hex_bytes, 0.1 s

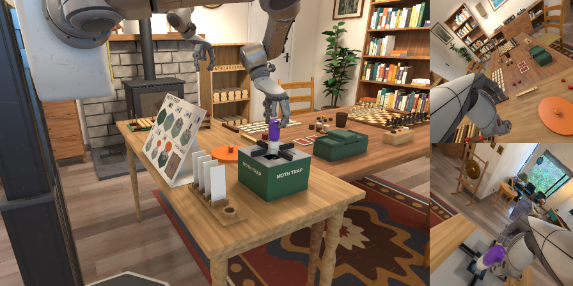R 193 251 885, 0 100 0, 51 0 -86, 44, tips 14 20 134, 26 81 136, 7 81 136, -11 44 71. L -48 106 1259, 0 100 0, -76 0 -65, 47, tips 13 -19 134, 25 -82 135, 6 -82 135, -11 -44 71. Base. Camera 487, -1 34 94, 100 2 0

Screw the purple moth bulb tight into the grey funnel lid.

80C7FC81D7FB80456C9218008008008008008008008008008008008008008008008008008008B6800800800800800800800800800800800800800800800
